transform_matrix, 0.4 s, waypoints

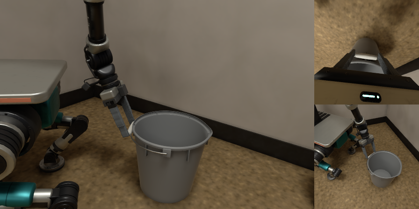R 485 65 241, 36 -13 -92, 34 94 0, 90. Camera 408 -691 653, 21 90 -38, 98 -21 6
matrix: -0.868 0.340 0.362 0.485 0.313 0.940 -0.135 0.065 -0.386 -0.004 -0.922 0.241; gripper: 0.090

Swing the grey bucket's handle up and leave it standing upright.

matrix: -0.859 0.341 0.381 0.486 0.312 0.940 -0.135 0.064 -0.405 0.003 -0.914 0.269; gripper: 0.084
